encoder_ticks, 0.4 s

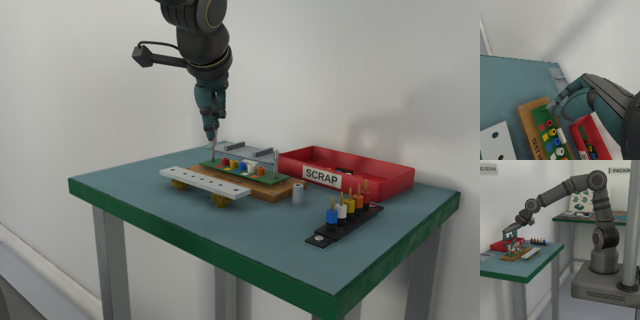R joints 47 8 62 114 10 24 -25, 490 144 71, 5 4 -100, 87 49 6, 1, tips 13 31 104, 13 52 105, 5 38 53. Torso joints 386. Base. Camera 39 -319 206, 72 64 -27, 67 -74 0
2580,2140,2757,3342,2166,2317,1767,1,13,31,104,13,52,105,5,38,53,386,0,0,2048

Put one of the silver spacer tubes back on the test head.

2559,2157,2741,3354,2143,2293,1781,0,14,42,100,15,42,102,5,38,53,386,0,0,2048
